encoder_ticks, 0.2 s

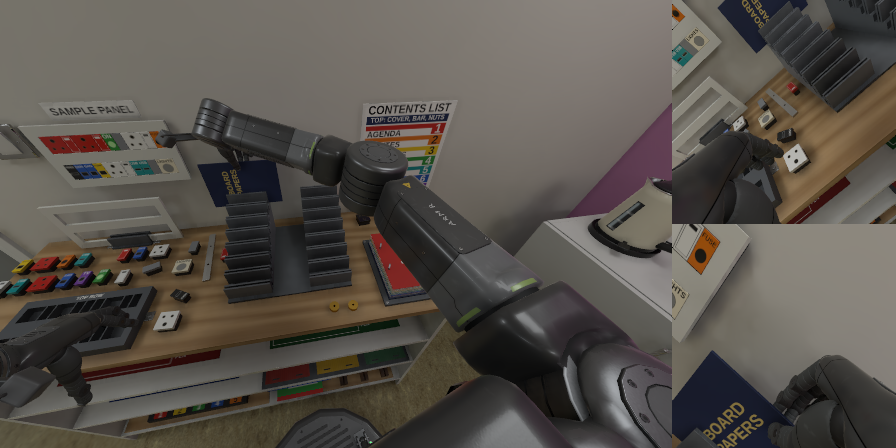R joints 96 3 -83 50 42 -68 59, 720 -19 278, 30 -8 -95, 95 -9 31, 4, tips 15 38 125, 21 58 126, 4 56 126, -13 57 122, -27 60 109. L joints 72 84 -75 137 63 -58 40, 361 269 143, 0 0 -100, -94 34 0, 96, tips 15 12 123, 21 -106 124, 4 -106 125, -13 -107 122, -28 -104 102. Torso joints 330. Base. Camera 77 -32 578, 67 -31 -67, -41 -91 1
3136,2079,1099,2616,2529,1275,2718,4,15,38,125,21,58,126,4,56,126,-13,57,122,-27,60,109,2863,3001,1195,3607,2763,1383,2501,96,15,12,123,21,-106,124,4,-106,125,-13,-107,122,-28,-104,102,330,0,0,2048

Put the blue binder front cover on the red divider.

3135,2079,1098,2617,2528,1275,2719,0,15,43,125,21,51,126,4,50,126,-13,52,122,-27,56,109,2863,3001,1195,3607,2763,1383,2501,96,15,12,123,21,-106,124,4,-106,125,-13,-107,122,-28,-104,102,330,0,0,2048
